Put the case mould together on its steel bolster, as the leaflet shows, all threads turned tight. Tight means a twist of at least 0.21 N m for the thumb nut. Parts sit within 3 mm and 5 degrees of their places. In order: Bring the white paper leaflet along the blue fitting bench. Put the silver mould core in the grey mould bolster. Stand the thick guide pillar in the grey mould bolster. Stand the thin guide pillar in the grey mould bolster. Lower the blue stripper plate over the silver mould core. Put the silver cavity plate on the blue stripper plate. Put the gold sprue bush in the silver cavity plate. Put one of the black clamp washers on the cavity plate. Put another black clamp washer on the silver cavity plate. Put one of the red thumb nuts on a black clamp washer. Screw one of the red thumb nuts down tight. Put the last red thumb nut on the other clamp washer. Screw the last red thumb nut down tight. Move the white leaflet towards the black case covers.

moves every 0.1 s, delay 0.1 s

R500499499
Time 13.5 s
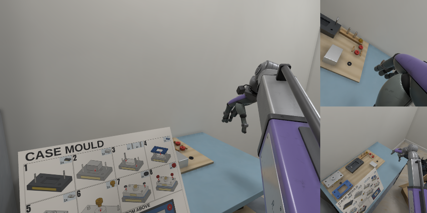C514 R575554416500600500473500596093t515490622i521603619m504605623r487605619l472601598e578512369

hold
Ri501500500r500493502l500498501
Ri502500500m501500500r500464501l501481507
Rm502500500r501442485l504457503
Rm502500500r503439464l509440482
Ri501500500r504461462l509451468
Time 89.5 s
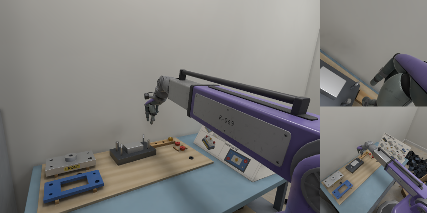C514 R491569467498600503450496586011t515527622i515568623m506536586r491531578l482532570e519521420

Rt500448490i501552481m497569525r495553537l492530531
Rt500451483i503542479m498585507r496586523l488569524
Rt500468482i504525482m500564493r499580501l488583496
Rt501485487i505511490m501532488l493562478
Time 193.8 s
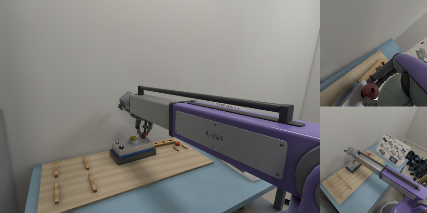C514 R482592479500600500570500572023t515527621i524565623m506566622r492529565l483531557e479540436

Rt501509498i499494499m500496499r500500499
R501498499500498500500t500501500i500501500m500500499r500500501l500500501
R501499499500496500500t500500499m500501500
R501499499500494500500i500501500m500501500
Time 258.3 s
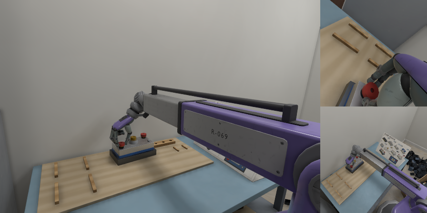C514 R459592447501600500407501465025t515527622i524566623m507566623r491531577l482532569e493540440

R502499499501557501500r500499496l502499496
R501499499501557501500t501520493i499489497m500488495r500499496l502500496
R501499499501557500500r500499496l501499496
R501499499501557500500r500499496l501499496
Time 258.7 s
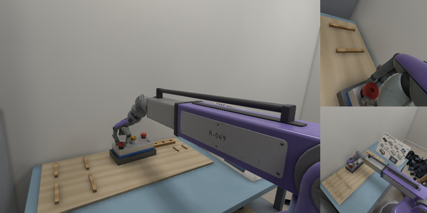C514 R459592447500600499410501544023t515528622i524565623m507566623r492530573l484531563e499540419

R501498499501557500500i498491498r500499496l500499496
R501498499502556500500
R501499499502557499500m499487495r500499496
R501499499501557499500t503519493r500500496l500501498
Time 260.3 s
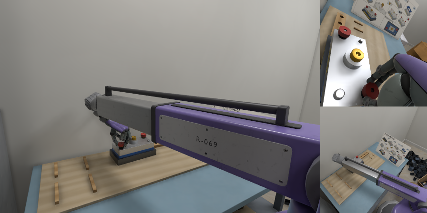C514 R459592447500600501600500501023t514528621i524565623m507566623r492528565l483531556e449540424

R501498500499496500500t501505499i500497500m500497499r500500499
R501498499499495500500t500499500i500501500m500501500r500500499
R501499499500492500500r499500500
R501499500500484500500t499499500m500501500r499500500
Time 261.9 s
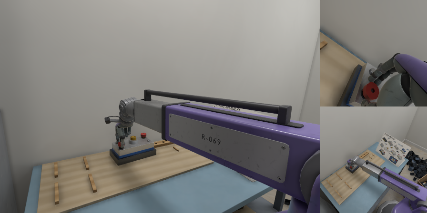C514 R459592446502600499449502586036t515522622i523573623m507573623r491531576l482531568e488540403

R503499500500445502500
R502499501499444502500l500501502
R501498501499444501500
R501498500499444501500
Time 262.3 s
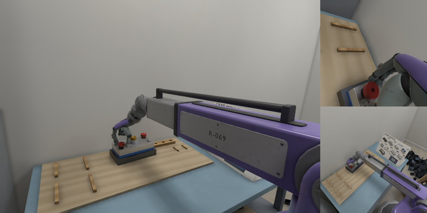C514 R459592447501600501403501523036t515522622i523573623m507573623r491531578l482532570e499540419

R501499500499444501500
R502499500498445501500
R501498500498444500500
R501498500499444500500
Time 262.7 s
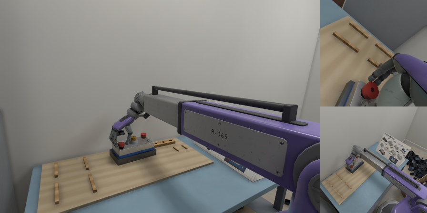C514 R459592447500600501416501447036t515522622i523573623m507573623r491531579l482532570e494540440

R501498500499448500500
R501498500498467499500
R501498499498487499500
hold
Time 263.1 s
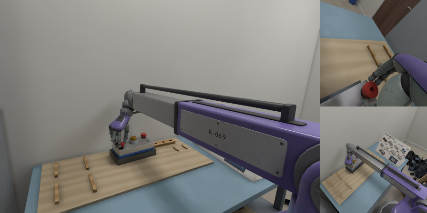C514 R459592447500600500460500408036t515522622i523573623m507573623r491531579l482532570e480540452

hold
hold
R501499500500502500500t500503500i500496500m499495499
R502499499501503500500t500505500i500494500m499494499
R502498499501503500500i500494500m500494500
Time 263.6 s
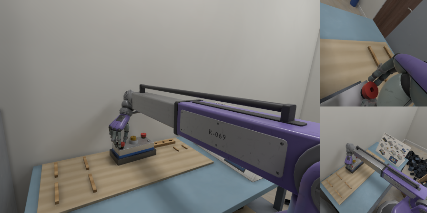C514 R459592447500600500459500409033t515523622i523571623m506571623r491531579l482532570e479540452

R501498499500504500500t500504500i500494500m500495500
R501499500500504500500t500499500i500494499m500496500
R502499500500504500500t500501500i500497500m500499500
R502499499500508500500t501510497i499494498m500496498r500499497l501500499
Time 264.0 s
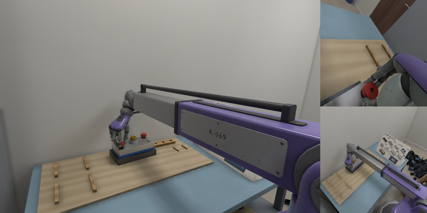C514 R459592447500600500454500411027t515525622i524566623m506567623r491531579l482532570e481540451

R501499500500515500500t502518495i499491498m500492497r500499496l501499496
R501499500500531501500t503522493i498488497m499489496l502499496
R501499499501547501500r500499496l502499496
R502498499501555500500i498487497r500499496l502500496
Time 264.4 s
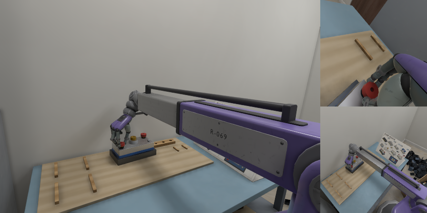C514 R459592447500600500428500431024t515527622i524566623m506566623r491531575l483531567e486540448

R501498499500556500500r500499496l501500496
R501499499500556501500r500499496l501499496
R501499499501557501500r500499496l501499496
R501499499502557500500t503521492r500499496
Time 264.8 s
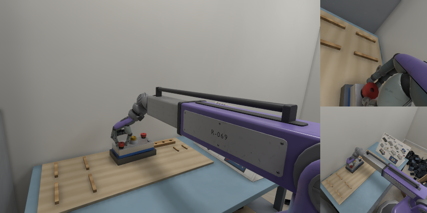C514 R459592447501600499400501505023t515527622i524565623m506566623r491529571l484530561e498540430

R501499499502556500500r500499496l500500498
R501499499501556500500r500499496
R501499499501557500500
R501499499501557499500t503521493m500490496r500500496l500501499
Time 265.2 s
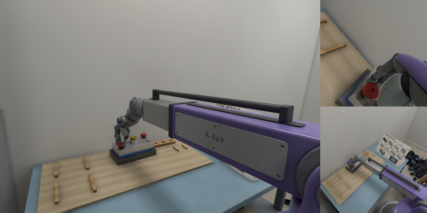C514 R459592447500600498436501577023t515527622i524565623m506566623r492528568l483530558e496540410

R501499499501556499500
R501499500501556499500
R501499500501557498500
R501499500501558498500
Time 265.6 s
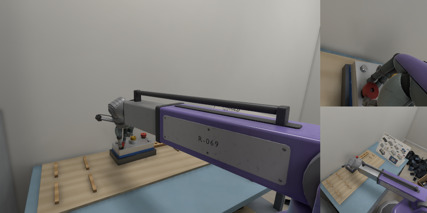C514 R459592447498600499512501599023t514527622i524565623m506566623r492528565l483531557e480540401

R501499500500557498500r500501497
R501499500500557498500
R501499500499557498500
R501499500499557499500
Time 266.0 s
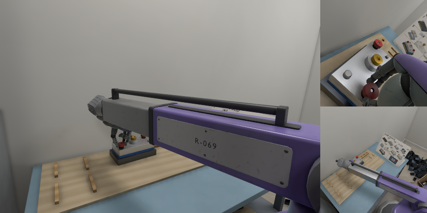C514 R459592447499600501581500558023t514527622i524565623m506566623r492529564l483531556e459540408

R501498500499553499500
R501498499499534499500
R501498499499514499500t505521492
hold
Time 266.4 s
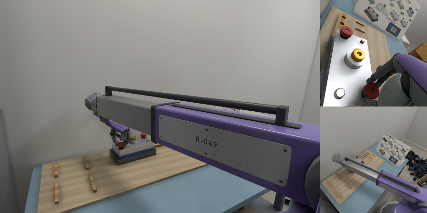C514 R459592447500600501600500502023t513527622i524564623m506566623r492529564l483531556e449540423

Rt505515495i498492498m500493497l501500500
hold
Ri498491498m500493498
Rt502511497i499493499m500495499r500500499l500500501
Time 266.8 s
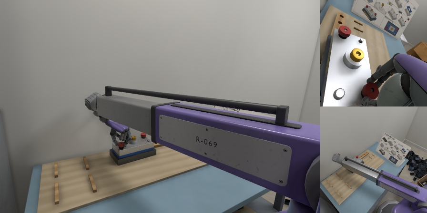C514 R459592447500600500600500501024t515527622i524565623m506566623r492529564l483531556e449540424

R501498500500498500500t500504499i500497499m500498499
R501499500500497500500t500499500i500500499m500500499r500500501l500500501
R501499500500495500500i500501500m500501500r499500500l501500500
R501498499500492500500t500499500m500501500r500500499
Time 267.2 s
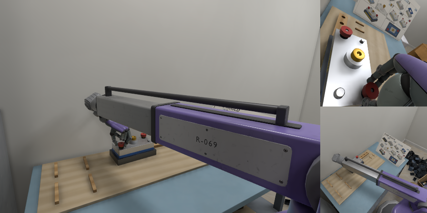C514 R459592447500600500600500504027t515525622i524566623m506567623r492529565l483531556e449541424

R501498499500484500500i500501500m500501500r500500499
R501499499500475500500t500497500i500502500m500503500
R501499499500462500500t500495500i500506500m500505500r500500503l500499504
R501499499500451501500t500497500l500500509
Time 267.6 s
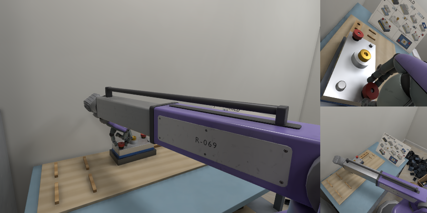C514 R459592447500600500595500532031t515523622i524569623m506570623r492529564l483531556e451540418

R502499499500446501500t500499500r499501509l500500507
R502499499501444500500t500501500l500502509
R502499499501445501500
R501499498501445501500r500501503l500501505
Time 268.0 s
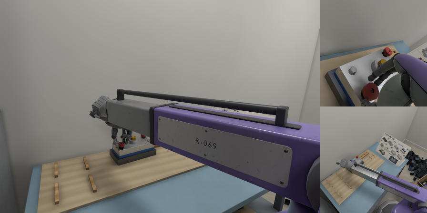C514 R459592447501600499544500590037t515522622i524573623m506573623r491530574l482531565e465540404

R501498498501445501500r500501503l500500504
R502499499500444501500l500501502
R503499500500445502500l500501502
R503499500500445502500l500501502
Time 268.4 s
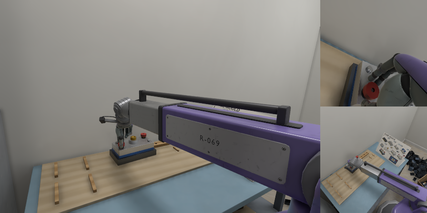C514 R459592446502600499466501594036t515522622i524573623m506573623r491531578l482532569e484540401

R502498500500445502500
R501498501500445502500
R501498501499445502500
R502499500499444501500
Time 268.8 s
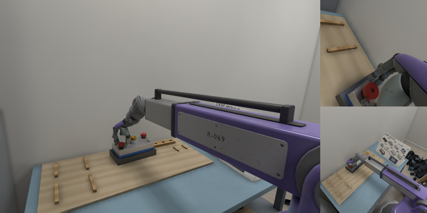C514 R459592447501600501409501542036t515522622i524573623m506573623r491531578l482532570e497540414

R502499500499445501500
R501499500498444501500
R501498500498444500500
R501498500498444500500
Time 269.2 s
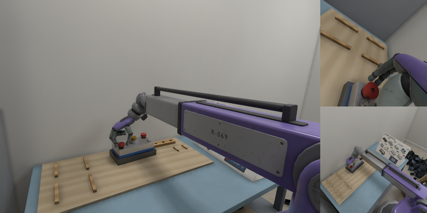C514 R459592447501600501407501464036t515522622i524573623m506573623r491531578l482532570e497540434

R501498500498445500500
R501498500498449500500
R501498500499467499500
R501498500499487499500
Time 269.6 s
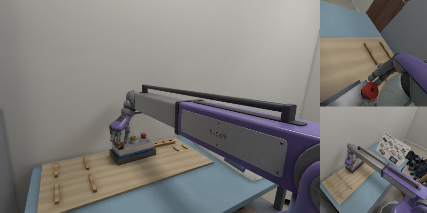C514 R459592447499600501456500410036t515522622i524573623m506573623r491531578l482532570e482540450

hold
hold
R501499499
R501499499500501500500t500503500i500494500m500497500
R501499499500502500500t500505500i500492500m500495500
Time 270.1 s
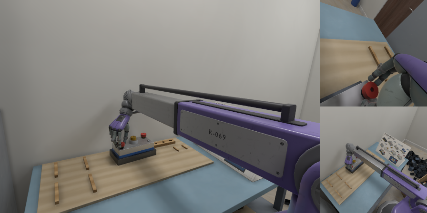C514 R459592447500600500460500408036t515522622i524573623m506573623r491531578l482532570e479540452

R502498499500503500500i500492500m500495500
R502498499500504500500t500504500i499494499m500495500
R502499500500504500500t500504500i499498499m500495500
R502499500500503500500t501500500i499497500m500499500
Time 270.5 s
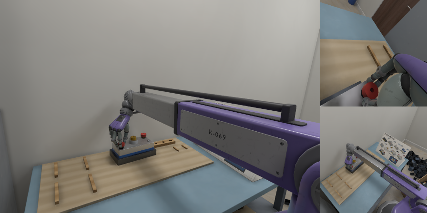C514 R459592447500600500457500410027t515526622i524567623m506568623r491531578l482532570e480540452

R501499500500506500500t501508498i499492499m500497499r500500498l501500499
R501499500500510501500t502515495i499487498m500492497r500499496l501499497
R501499499500522501500t503521493i498485497m500489496l502499496
R501499499501540500500r500499496l502499496
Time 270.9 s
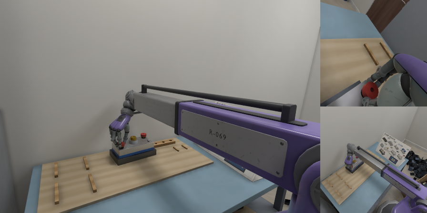C514 R459592447500600500449500414024t514527622i524566623m506567623r491531577l482532569e482541451

R502499499501553500500t504521492i497486496m499490496r500499496l502500496
R502499500500557501500t504522492r500499496l501499496
R502499500500556501500r500499496l501499496
R502499499501557500500i498485497r500499496l501499496
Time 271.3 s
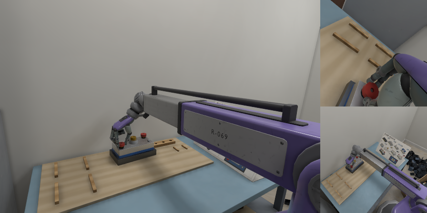C514 R459592447501600500407501464023t514528622i524565623m506565623r492529573l484531563e495540438

R501499499501557500500t504521493r500499496
R501499499501557501500r500499496
R502499499502557500500r500499496l500501499
R502499499502557500500
